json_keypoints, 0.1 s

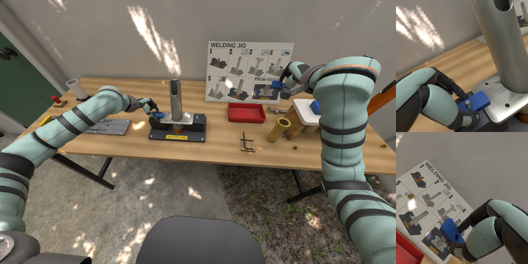R 558 -232 1091, 46 0 -89, 89 -1 46, 10, tips 13 23 104, 13 54 105, 5 38 52. L 570 237 912, 0 -42 -91, -100 3 -1, 14, tips 15 -20 105, 14 -55 106, 6 -38 53. Base. Head 5 45. Camera 143 7 1353, 61 6 -79, 8 -100 -1
{"right": {"points": [503.2, -232.4, 1197.6, 544.9, -231.9, 1084.1, 571.8, -232.1, 1098.0], "thumb": [12.6, 22.8, 104.0], "index": [12.7, 53.8, 104.9], "middle": [5.3, 37.7, 52.4]}, "left": {"points": [569.7, 287.1, 1021.1, 552.8, 237.0, 912.1, 586.4, 236.1, 912.4], "thumb": [14.9, -20.2, 104.7], "index": [13.6, -55.2, 105.6], "middle": [5.5, -37.5, 52.7]}, "base": [0.0, 0.0, 0.000], "head": [0.080, 0.780]}

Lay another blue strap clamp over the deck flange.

{"right": {"points": [503.1, -232.4, 1198.0, 549.4, -231.8, 1086.8, 567.2, -231.9, 1096.0], "thumb": [14.3, 38.6, 99.1], "index": [15.0, 38.9, 99.8], "middle": [5.3, 37.7, 52.3]}, "left": {"points": [569.5, 287.0, 1020.5, 549.5, 237.0, 911.4, 589.5, 236.0, 911.9], "thumb": [14.4, -13.7, 104.7], "index": [13.6, -61.7, 105.6], "middle": [5.5, -37.1, 54.7]}, "base": [0.0, 0.2, 0.000], "head": [0.078, 0.783]}
